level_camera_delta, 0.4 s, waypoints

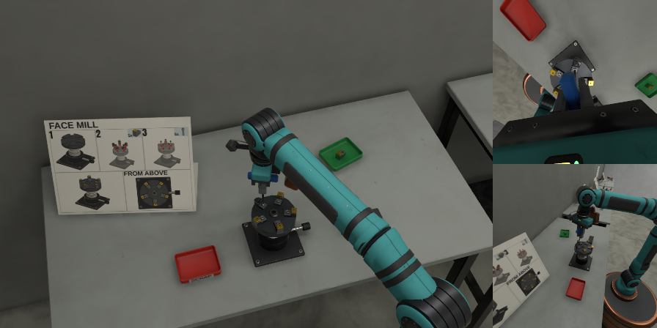R 24 1258 931, 0 100 0, 15 0 99, 15. Camera 2374, -1 78 62, 100 2 0

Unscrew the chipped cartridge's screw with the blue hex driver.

R500508501500467500485
